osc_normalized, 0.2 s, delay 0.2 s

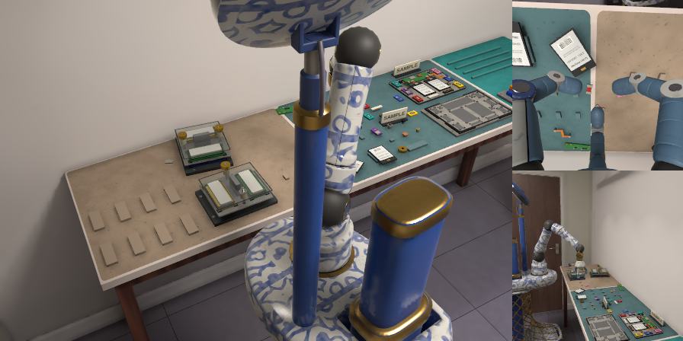R 361 -309 121, 0 1 -100, 58 81 0, 39, tips 0 -28 132, 24 14 132, -24 14 132. Base. Camera -546 564 1046, 65 -41 -64, -56 -83 -4

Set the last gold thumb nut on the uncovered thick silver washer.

[-0.093, -0.328, -0.051, 0.001, -0.002, -0.227, 0.43, 0.000, 0.000, 0.000, 0.000, 0.000, 0.000, 0.000, 0.000, 0.000, 0.000, 0.000, 0.000]
